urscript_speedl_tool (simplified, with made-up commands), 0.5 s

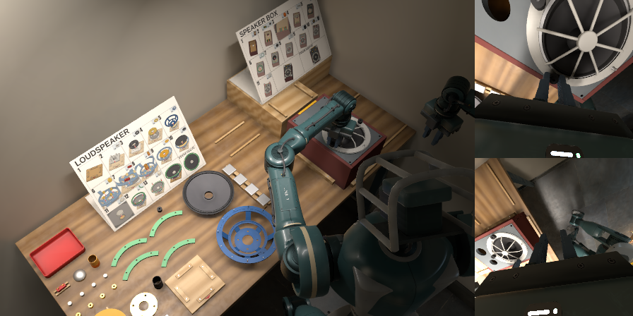R 605 1117 891, 1 100 -1, 52 -1 -85, 26. L 334 1266 987, 0 100 1, 91 0 -42, 17. Base. Camera 1430, 0 81 59, 100 0 0

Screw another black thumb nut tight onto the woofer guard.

right: speedl(in_tool([0.000, 0.000, 0.000, 0.00, 0.00, 0.00]), a=5)
right: rq_move(196)
left: speedl(in_tool([0.000, 0.000, 0.001, 0.00, 0.00, 0.01]), a=5)
left: rq_move(180)
set_base([0.000, 0.000, 0.000])
